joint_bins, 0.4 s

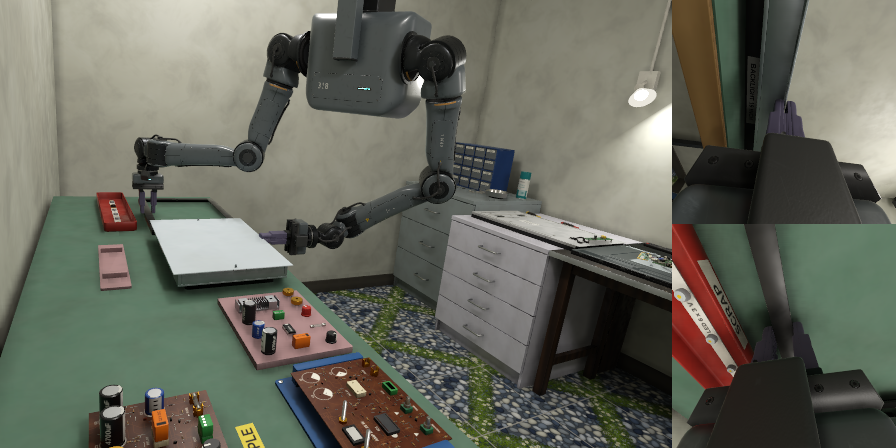R joints 5 11 52 80 47 -94 20, 247 -640 26, 0 0 -100, -86 50 0, 24. L joints -19 6 -62 77 36 31 94, 263 -106 54, 86 -50 0, 0 0 100, 3. Torso joints 531. Base. Camera 1191 663 414, -84 -49 -24, -52 84 11

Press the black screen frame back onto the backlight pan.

127 129 127 130 129 126 129 0 128 128 128 128 128 128 128 44 128 128 128 128
